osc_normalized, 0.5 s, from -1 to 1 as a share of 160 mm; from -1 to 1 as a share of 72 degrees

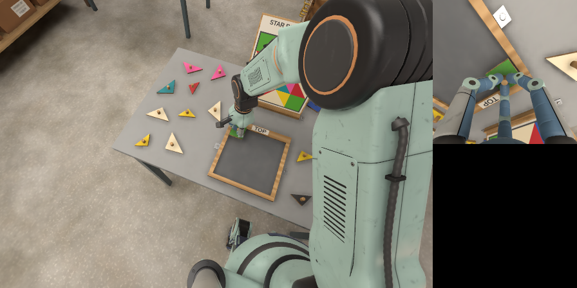R 386 275 42, 0 0 -100, 92 38 0, 7, tips 0 -12 146, 10 5 146, -10 5 146. Base. Head 21 67. Camera 26 231 714, 37 14 -92, 36 -93 0

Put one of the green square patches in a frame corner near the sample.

[0.015, 0.014, -0.055, 0.000, 0.000, 0.000, 1.00, 0.000, 0.000, 0.000, 0.000, 0.000, 0.000, 0.000, 0.000, 0.000, 0.000, 0.000, 0.000, 0.000, 0.000]
